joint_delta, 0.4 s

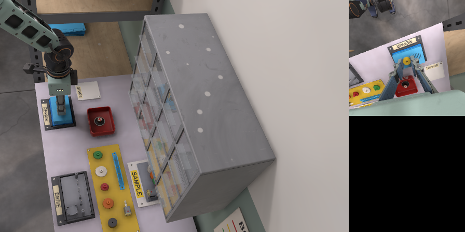R joints -27 42 2 103 -2 35 26, 466 238 54, 0 1 -100, -8 100 1, 24. Torso joints 331. Base. Camera 519 -436 1059, 26 52 -81, 97 -13 22

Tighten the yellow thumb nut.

R405504378503639500874477 B500500500
